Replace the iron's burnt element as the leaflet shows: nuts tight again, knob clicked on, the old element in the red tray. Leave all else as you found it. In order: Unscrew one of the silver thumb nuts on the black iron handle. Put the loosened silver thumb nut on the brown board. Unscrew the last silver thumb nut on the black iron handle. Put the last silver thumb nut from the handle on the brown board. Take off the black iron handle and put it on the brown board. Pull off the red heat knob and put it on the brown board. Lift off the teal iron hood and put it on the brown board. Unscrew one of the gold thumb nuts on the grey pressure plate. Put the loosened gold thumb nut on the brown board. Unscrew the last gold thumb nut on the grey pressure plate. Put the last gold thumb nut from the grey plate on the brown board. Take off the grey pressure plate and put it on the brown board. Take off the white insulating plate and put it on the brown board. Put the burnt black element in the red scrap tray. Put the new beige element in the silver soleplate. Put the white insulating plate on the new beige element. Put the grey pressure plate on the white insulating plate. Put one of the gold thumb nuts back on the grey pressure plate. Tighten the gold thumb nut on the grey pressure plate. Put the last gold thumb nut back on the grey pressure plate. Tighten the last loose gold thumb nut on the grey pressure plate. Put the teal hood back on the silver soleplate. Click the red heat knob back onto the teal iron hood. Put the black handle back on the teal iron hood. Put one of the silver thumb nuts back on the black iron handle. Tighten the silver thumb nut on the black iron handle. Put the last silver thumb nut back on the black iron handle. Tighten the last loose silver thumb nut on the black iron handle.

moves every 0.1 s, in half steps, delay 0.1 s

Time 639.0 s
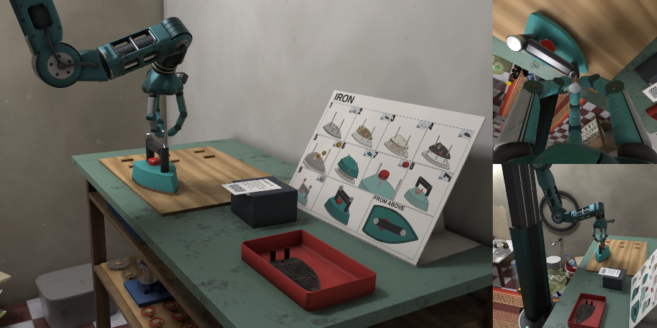C515 R451567581500600500555500416017t500483652i515508651m485509652e404524536

R500524500m513491493
R500520500m513491493
R500516500m513491493
R500516500m513491492
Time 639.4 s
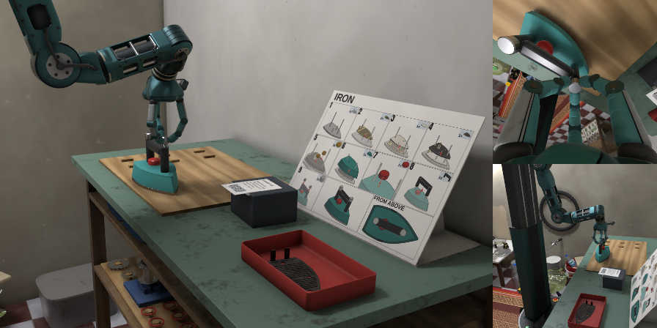C515 R451571581500600500555500416017t500483652i514508651m485509652e403524535

R500514500m513491492
R500512500500506500500m513491492
R500508500500536500500m513491493
R500506500500570500500t500511495i487492493m514490492
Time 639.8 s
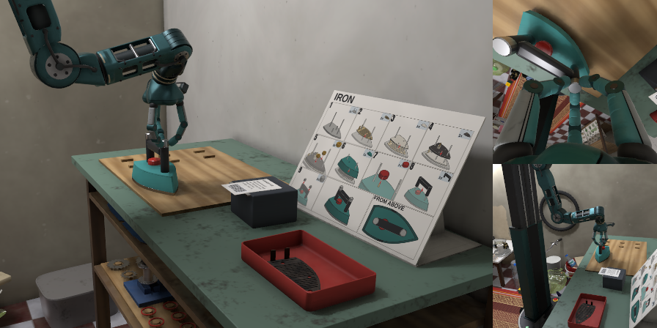C515 R451573581500600500553500415017t500483652i515508651m485509652e403524535

R500506500500586500500m514490492
R500506500500590500500t500512494i486492492m515489491
R500506500501590498500t500513494i484491491m517488490
R500506500501590498500t500515493i482490489m519487489
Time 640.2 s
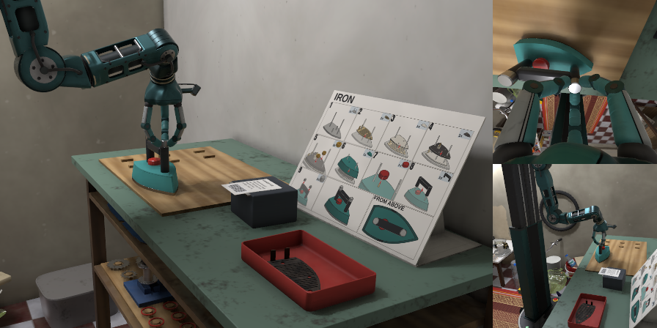C515 R451573581499600500501500400017t500483652i515508652m485509652e395526532

R500506500501590498500m519487489
R500506500500584500500m519487489
R500506500500554500500m519487488
Ri481490489m519487488
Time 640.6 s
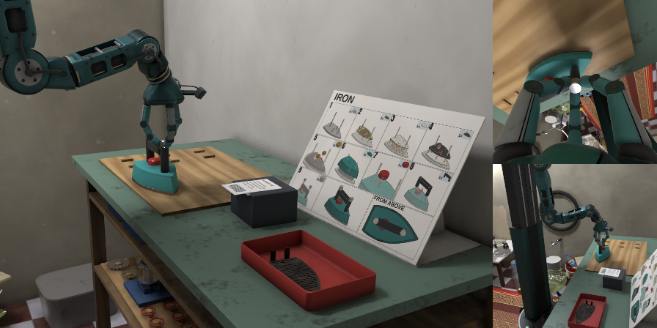C515 R451573581500600500442500419017t500484652i515508651m485509652e388526528

Rm519487488
Rm519487488
Rt500511495i486492492m514490492
Rt500504499i495497498m505497498
Rt500499500i501500500m499500500
Rt500499500
Rt500499500i501501500m499501500
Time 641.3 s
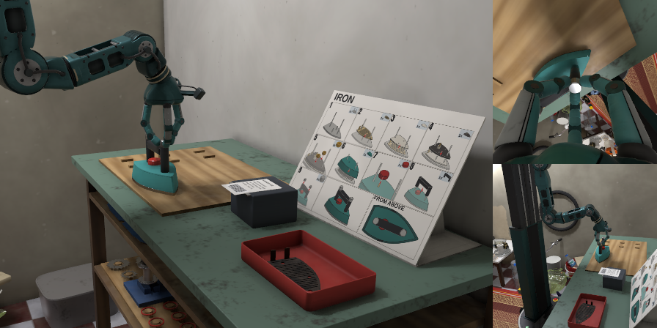C515 R451573581500600500435500424020t500482652i516509652m484509653e388526528

hold
R500506500500494500500t500500499
R498500499500464500500
R498490499500430500500t500500499
R500484500500410500500
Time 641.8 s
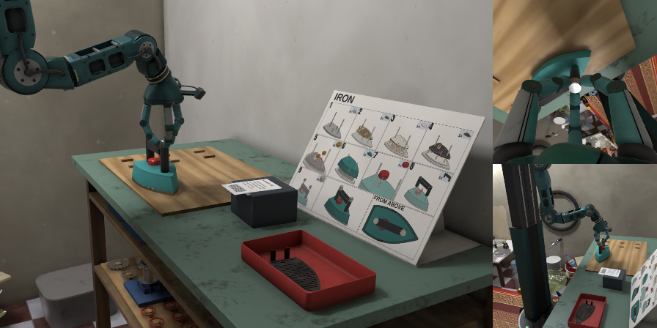C515 R451573581500600500442500418022t500481652i517510652m483510653e388526528

R502486501500406500500
R502494501500406500500
R502500501502406501500t500499501
R503504499501406503500t500498501i501500500m499500500
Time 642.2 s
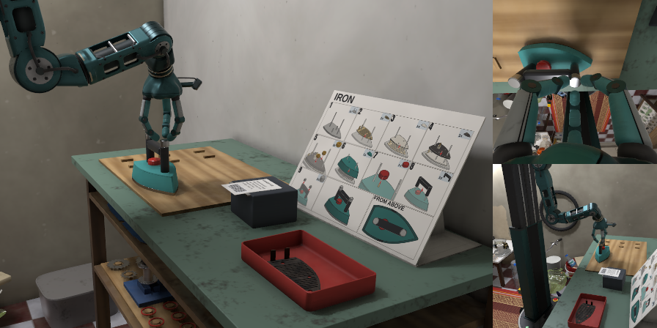C515 R451569581501600500504500400022t500481651i517510652m483510653e395526532

R503506499499412502500
R500506500500444500500
R499506502500478500500
hold
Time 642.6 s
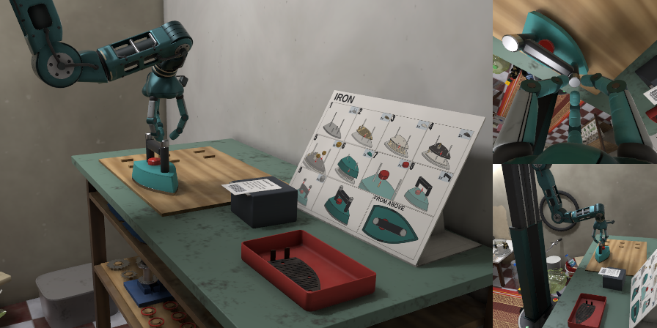C515 R451569581501600500558500418024t500480652i517510652m482510653e404524536

hold
R500506500500500500500t500502500i498499500m503498500
R502508501500496500500t500504500i496498500m505497500
R500518500500490500500t500504500
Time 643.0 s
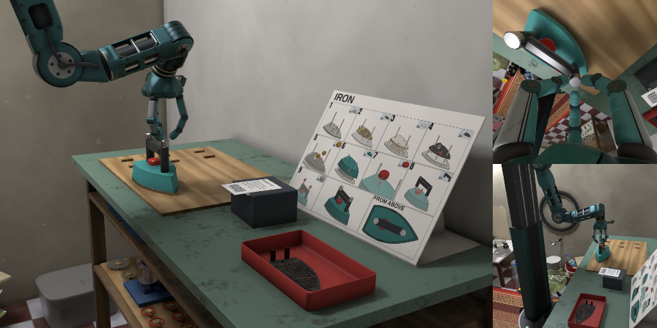C515 R451569581500600500559500419023t500480652i517510652m483510653e404523536

R500524500500494500500t500504500i496498500m504498500
R501520498500538500500t500504498i494497497m507496496
R501514498500590500500t500504498i494496497m507496496
R500514500499620502500t500504498
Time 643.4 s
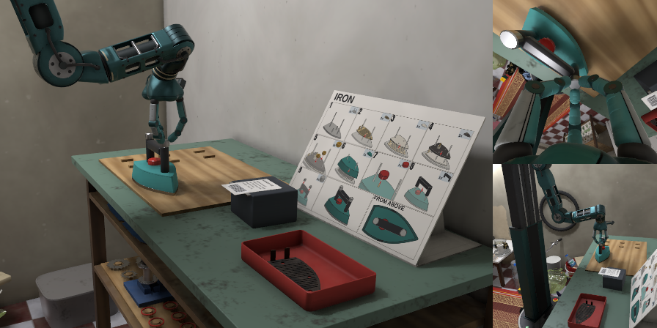C515 R451571581500600500555500417015t500484652i513508652m487508652e403524536

R500514500499626502500
R498514499500626500500
R498512499499618497500
R500502500501586498500m506496498
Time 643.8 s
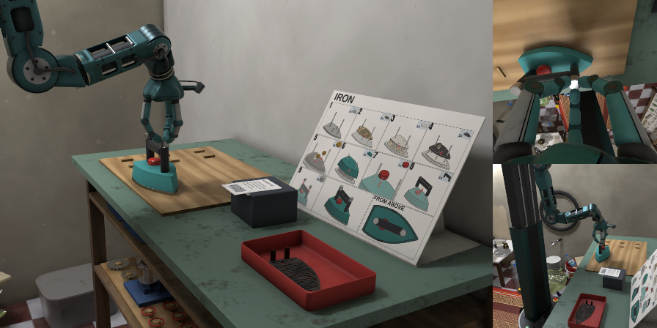C515 R451571581499600499472499404014t500484652i513507651m487507651e392526530

R500492500501546498500i496497498
R500494500500480500500
R500500500500422500500
R503504499500388500500t500502499i497498498m504498498
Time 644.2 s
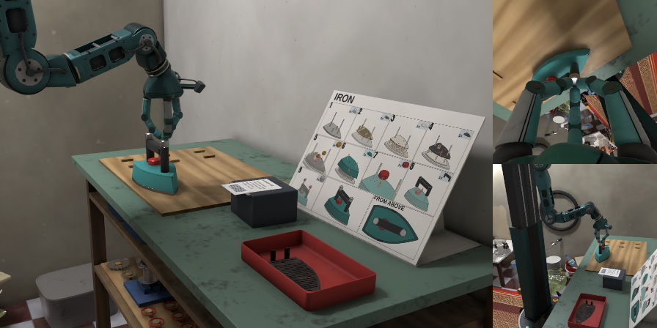C515 R451569581500600499444499417005t500488650i509505650m492505650e389526529

R502504501503378499500t500497502i504502503m495503503
R502506501502374501500t500502500i497498499m503498499
R502506501500376500500t500512494i485491490m515491490
R502514501500406500500t500499502i502501502m496502502
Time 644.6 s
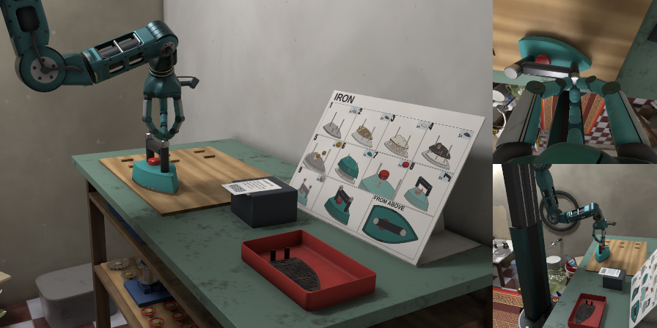C515 R451569581501600500524500403006t500487651i510506651m492505651e398525533

R500524500501448503500t500496503
R498524499499516502500i505503503
R498522499497580501500t500497501i505503503
R498522499497618501500t500497501m493504504
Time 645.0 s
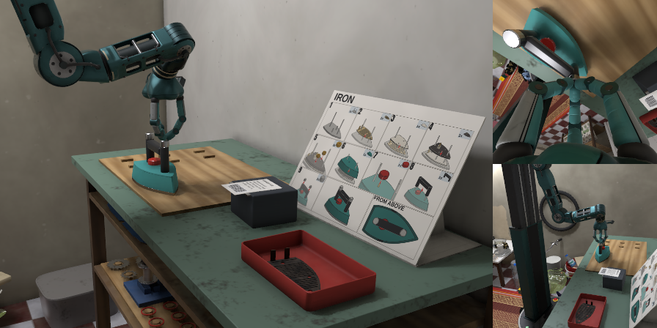C515 R452570581501600501558500418003t500488652i508504650m493504650e404523536

R498522499499628502500i507504504m492504504
R496522498499626502500m491505504
R496522498499622502500t500499500i508505505m490506505
R498514499502596501500i509505506
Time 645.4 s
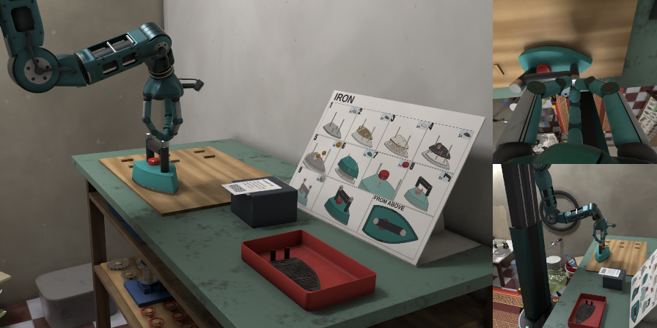C515 R452570581500600499477499403005t500486653i508504650m493504650e393526531

R497502501503558499500i510506506m489506506
R498500499500494500500t500501500i511506506m489506506
R499504497498432499500i510506504m495503503
R501504498500392500500i499500499m503498498
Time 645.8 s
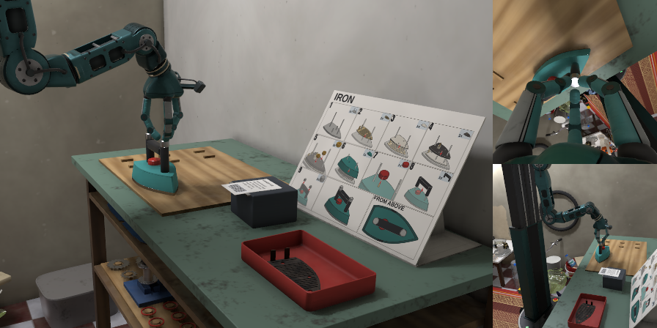C515 R451569581500600500442500419018t500485653i515509655m483510655e389526529

R502504501500378500500i495497497m506497497
R502504501502374501500
R502506501502374501500i496498498
R502512501502400501500
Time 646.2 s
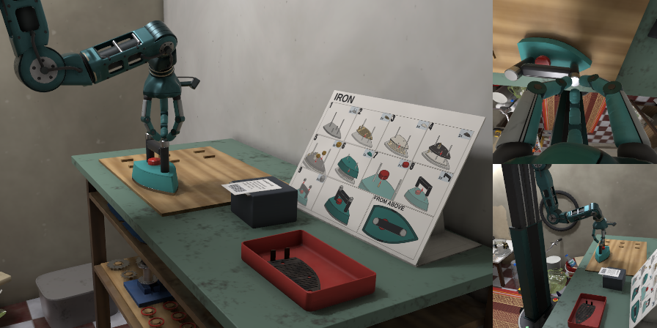C515 R451569581500600499520499402014t500486653i514508653m487508653e398525533

R502522501500440500500
R500524500499504502500
R501520498497570501500
R499518497497612501500m501499500
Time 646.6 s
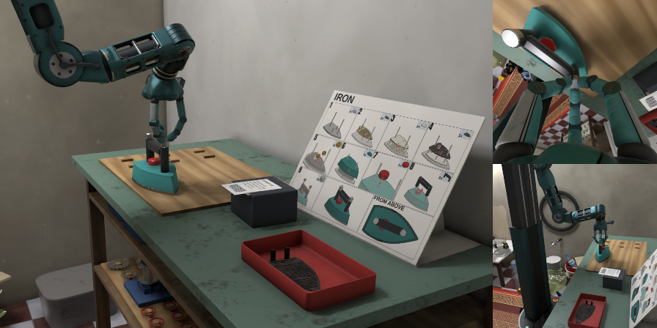C515 R451570581500600501554500416012t500486653i512507652m487507653e402524535

R498518499497626501500
R498518499500626500500
R498518499500626500500i500500501m501499500
R498510499501602498500t500501500
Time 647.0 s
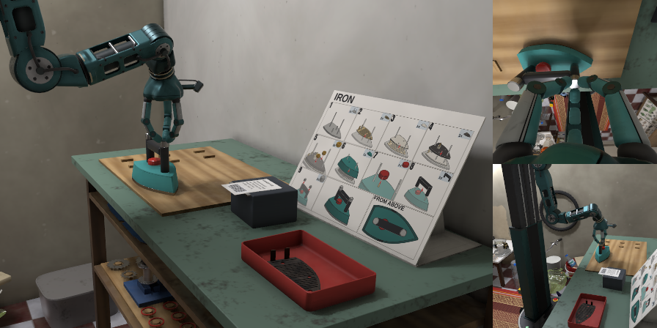C515 R451570581500600499481499402012t500486653i512507652m487507652e393526531

R500500500501566498500
R500496500500508500500t500502499
R500498500500442500500
R501502498500396500500
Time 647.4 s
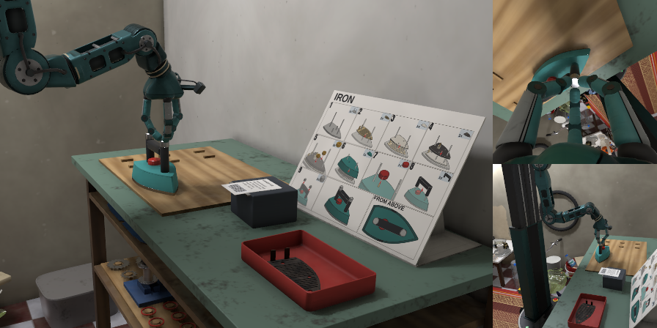C515 R451569581499600500440499420011t500486653i513507653m488507652e389526529

R503504499501380498500t500499500i500500499
R502504501501376498500
R504506502502374501500
R504510502501392503500
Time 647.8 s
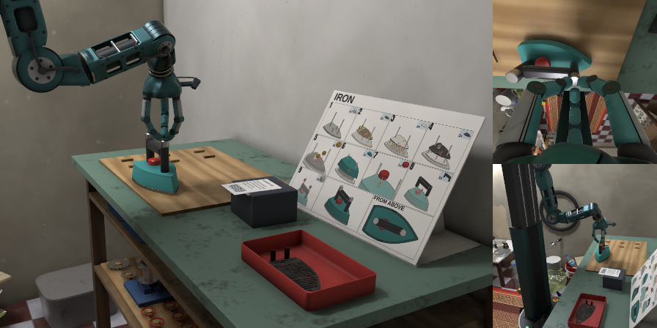C515 R451569581501600499515499401011t500486652i512507652m489507652e397525532

R502520501499430502500
R500526500500488500500
R500520500500556500500
R500520500499606502500m500500501
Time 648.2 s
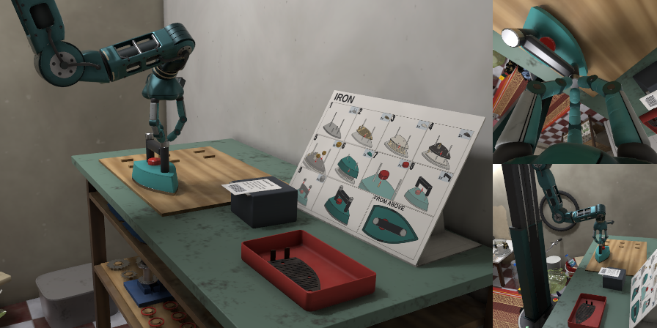C515 R451570581500600500561500420011t500486652i512507652m488507652e404523536

R499520502497626501500
R499520502498628499500i499500501m499501502
R500520500500624500500t500501501
R500514500501608498500m498501502
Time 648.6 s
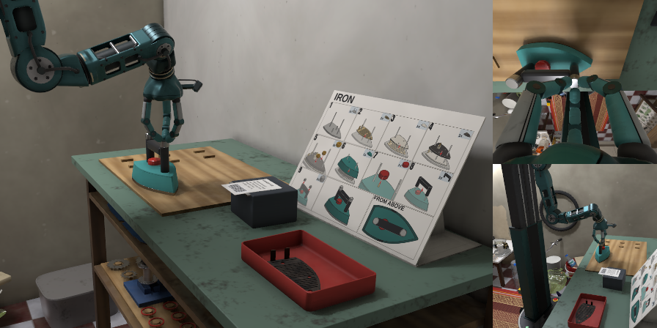C515 R451570581500600499475499403011t500486652i512507653m489506651e391526530

R500504500501574498500
R502498501501540498500m498501502
R502498501i499499499
Rm500500499
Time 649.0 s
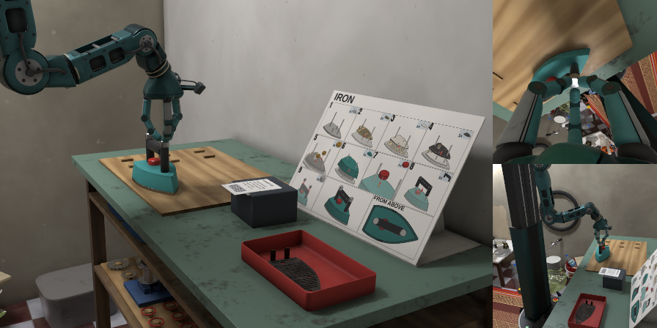C515 R451569581500600500435500424012t500486653i512507653m487507654e388527529

Rm501499499
R498504499500502500500t500500499
R500506500i501500500
hold
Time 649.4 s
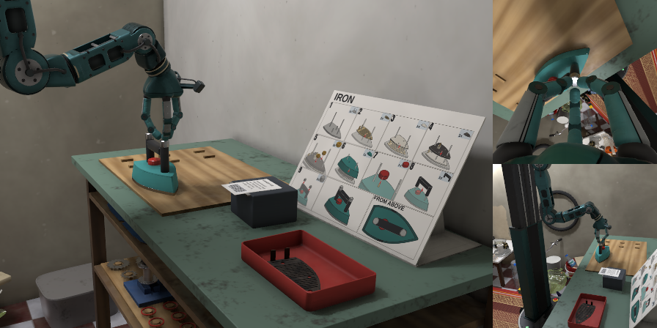C515 R451569581500600500434500425010t500487653i511506652m488507653e388526529

R502508501500482500500
R500506500498438499500
R501506498500400500500
R503506499502382501500
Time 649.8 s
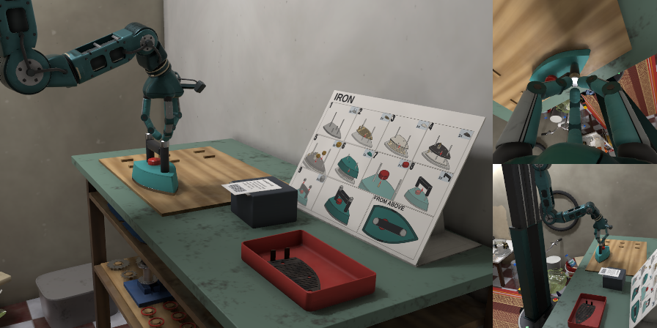C515 R451569581500600499449499414011t500487652i512507652m488507653e389526529

R502506501502376501500
R502504501500374500500
R502508501500386500500
R502518501501422503500
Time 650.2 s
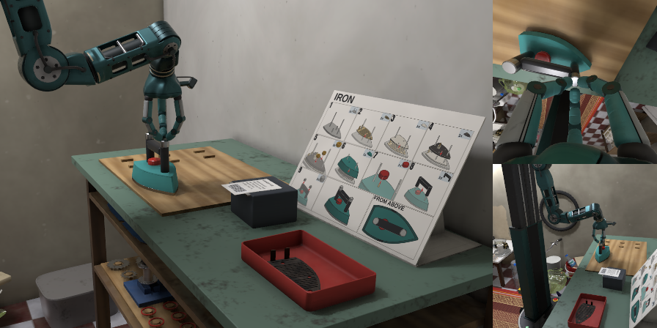C515 R451569581501600500532499405011t500487652i512507652m488507653e399525534

R499526502501474503500
R500522500499544502500
R499520497497598501500
R498520499497624501500t500499501
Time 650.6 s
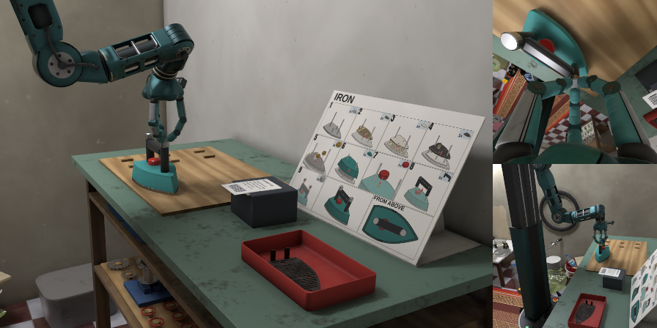C515 R451570581500600501552500415010t500487652i512507652m488507652e403524535

R498520499498628499500
R498518499500626500500t500499501
R498516499500614500500i500500501
R500506500501580498500
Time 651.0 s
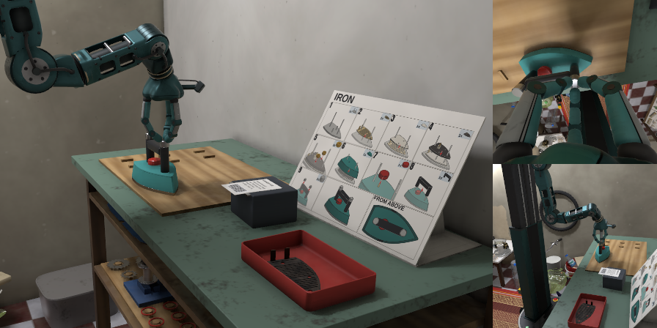C515 R451570581500600500468499405011t500487652i512507652m488507652e391526530

R500498500501534498500t500499501
R500498500500468500500
R500500500500414500500
R502504501501384498500
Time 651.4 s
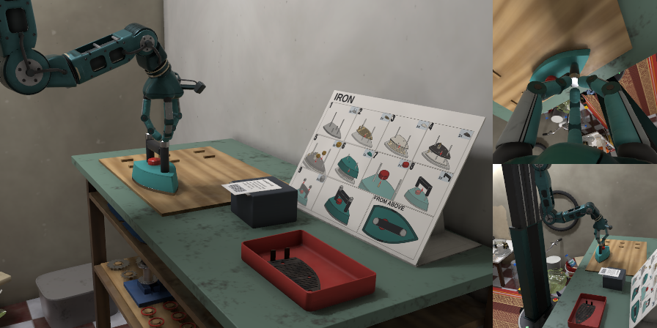C515 R451569581499600500447499416012t500486653i512507653m488507653e389526529

R502506501501376498500t500501499i500500499
R502506501500374500500
R504506502501380503500
R504516502501414503500
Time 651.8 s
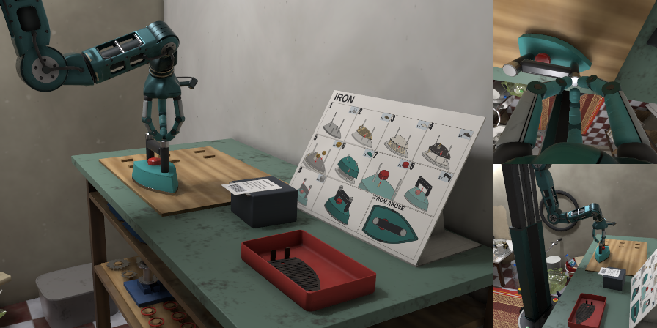C515 R451569581501600499528499404011t500486652i512507652m488507653e399525533

R502526501
R499522497498532499500
R501520498498590499500
R500520500499620502500
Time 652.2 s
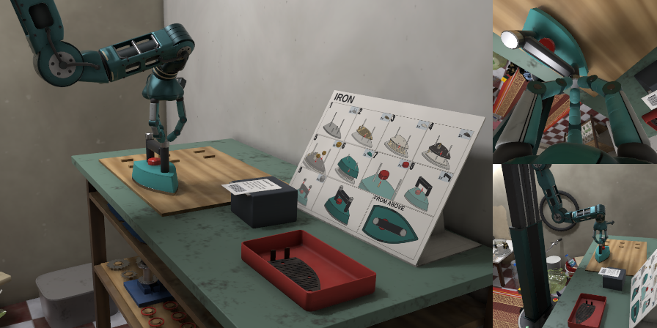C515 R451570581500600500555500416011t500486652i512507652m489507652e403524536

R500520500499626502500
R500518500498626499500i499500501
R500518500499620497500m499501502
R500508500501588498500
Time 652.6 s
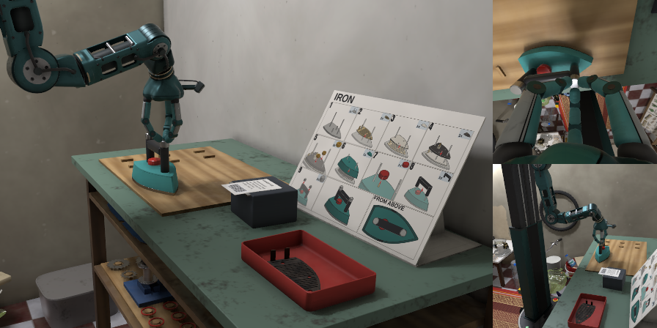C515 R451570581499600499473499404011t500486652i512507652m489506652e392526530

R500498500501546498500t500500501
R500498500500480500500m498501502
R500500500500422500500m499500500
R503504499501388498500m501500499
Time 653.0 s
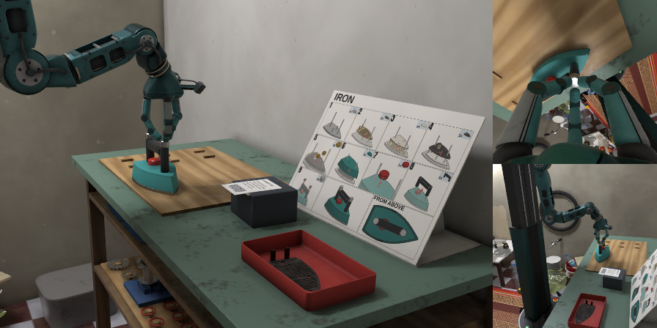C515 R451569581499600499444499417012t500486653i512507653m487507654e389526529

R502504501501376498500
R502504501502374501500t500500499
R504506502502376501500
R504514502502408501500
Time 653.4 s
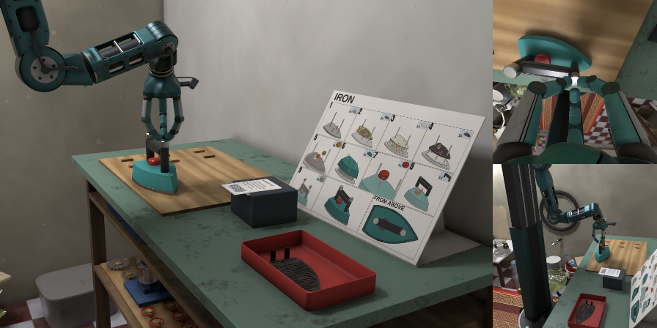C515 R451569581500600499524499403011t500486653i512507653m488507653e398525533

R502524501500450500500
R500524500497518501500
R498520499497580501500i500500499
R498520499499618502500
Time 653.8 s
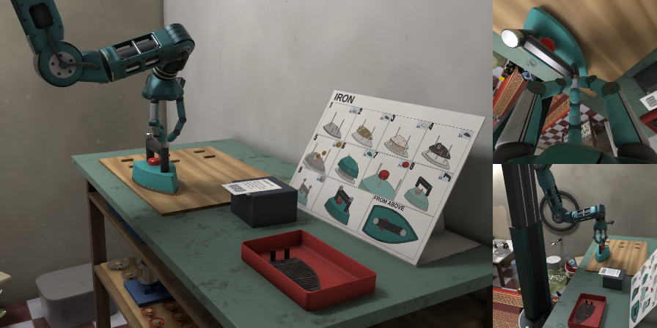C515 R451570581501600500557500418011t500486652i511507653m488507652e404523536

R500520500500628500500i501500500
R500520500500626500500
R498518499500622500500
R500510500501596498500t500501501m499501502
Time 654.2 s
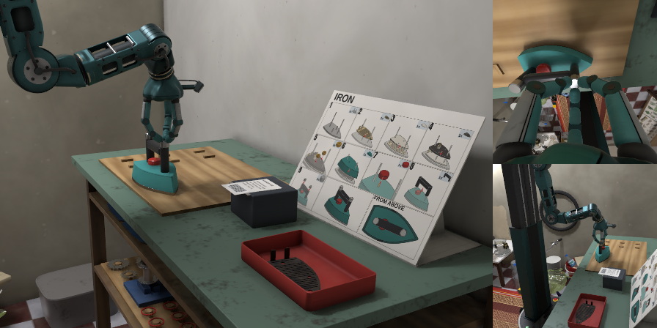C515 R451570581499600500467500406011t500486652i512507652m489507651e390526530

R500498500501558498500
R502496501500494500500
R500500500498430499500
R500504500501392498500
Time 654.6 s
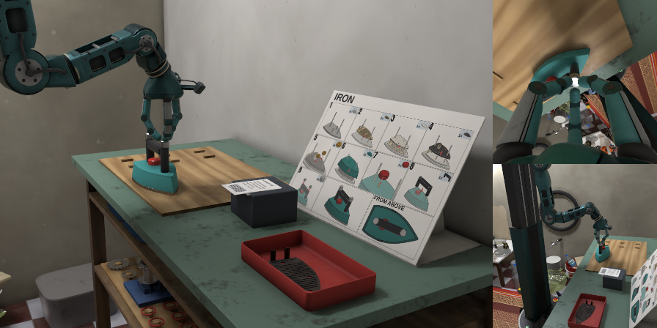C515 R451569581499600500447499415012t500487653i513507653m487507653e390526529

R502504501501378498500m501500499
R504504500502374501500t500499499
R504504502502374501500
R502512501502400501500
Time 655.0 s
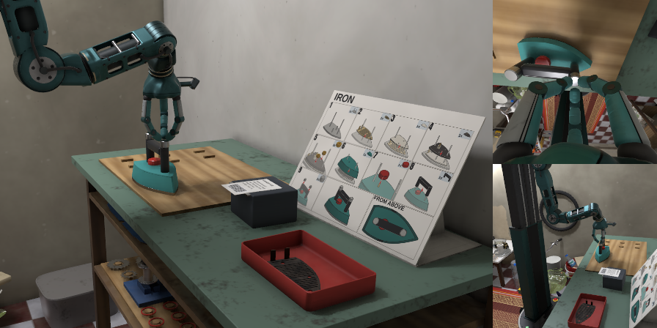C515 R451569581500600499520499402011t500487653i513507653m488507653e398525533

R502524501500440500500
R500526500497504501500
R500520500497570501500i499500500
R500520500499612502500
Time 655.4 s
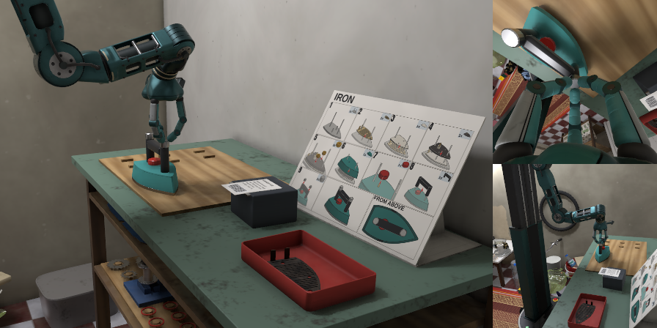C515 R451570581501600500559500419011t500486652i512507652m488507652e404523536

R500518500500626500500t500501501
R500518500500596500500m499500502
R500518500500550500500
R500518500
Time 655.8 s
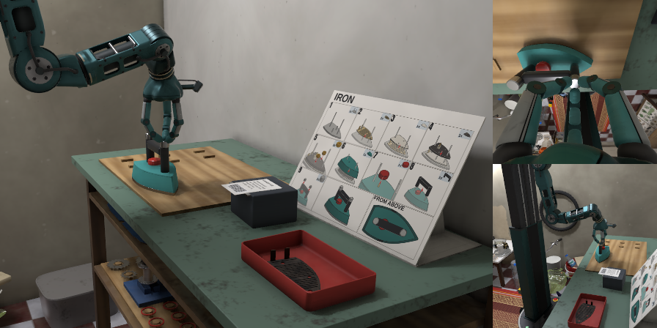C515 R451570581500600500489500401011t500486653i513507653m488507652e394526531

Ri498499500
hold
R500520500498532499500m499501502
R500520500498578499500i498499499
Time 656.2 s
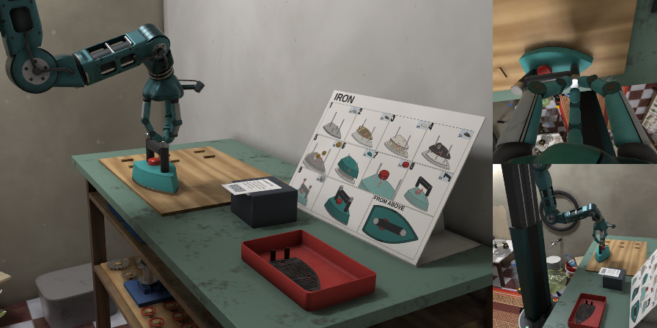C515 R451570581500600500483500402011t500486653i513507653m488507652e393526531

R500512500500588500500t500501499
R500502500500562500500
R500498500500508500500
R500500500500444500500
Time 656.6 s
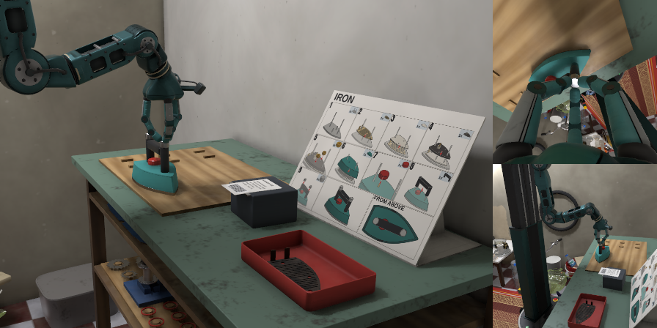C515 R451570581499600500438499422011t500486652i512507652m488507654e389526529

R501502498501398498500i501500500m500500499
R503504499501380498500t500499500
R502504501501376498500m501500499
R504504502502374501500
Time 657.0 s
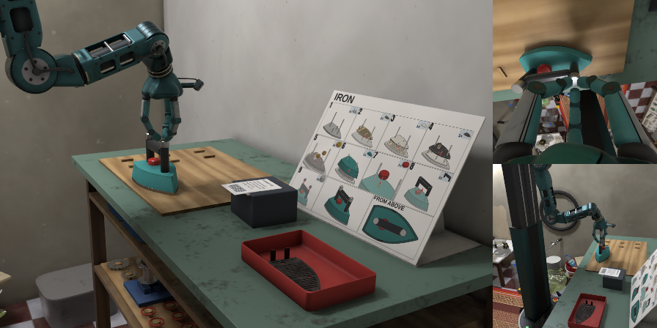C515 R451569581501600499504499400011t500486652i512507652m488507653e397525532

R504510502501392503500
R502522501499430502500
R500526500499488502500
R500520500500558500500
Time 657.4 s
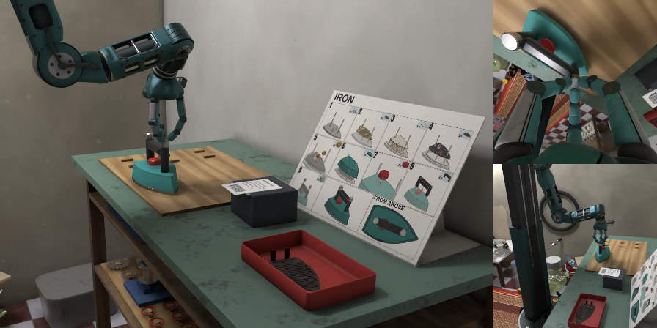C515 R451570581500600500561500421011t500486652i512507652m488507652e404523536

R498520499498606499500
R498520499497624501500
R500518500499628502500t500501501
R500518500500626500500
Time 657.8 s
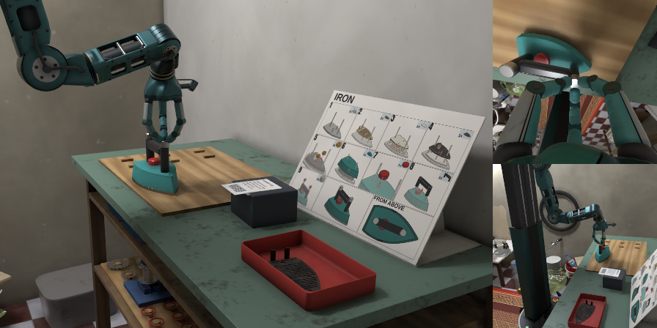C515 R451571581500600499508499400011t500486652i512507652m489507652e396525532

R500514500501610498500
R500504500501572498500
R500496500501520498500m499500501
R500498500498454499500
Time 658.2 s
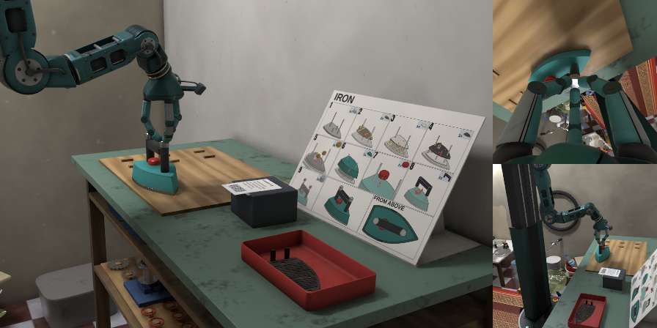C515 R451570581499600500440500420012t500486653i513507652m488507652e389526529

R501502498498406499500
R502504501500382500500
R502504501503376499500
R504504502502374501500
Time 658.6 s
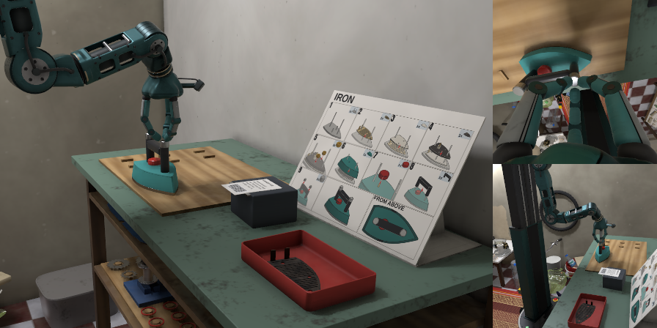C515 R451569581500600499488499401011t500487653i512507652m488507653e393526531

R504510502502386501500
R504520502499422502500
R500526500499474502500
R498520499500544500500
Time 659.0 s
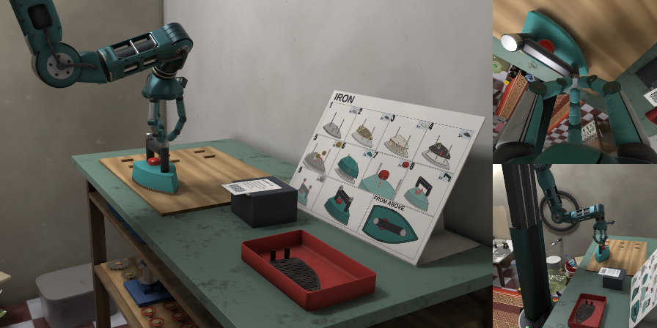C515 R451570581500600500560500420011t500487653i512507652m488507653e404523536

R499520497498598499500t500499500m501499500
R499520497497624501500
R499520497499628502500t500499500
R499518497500626500500t500499500
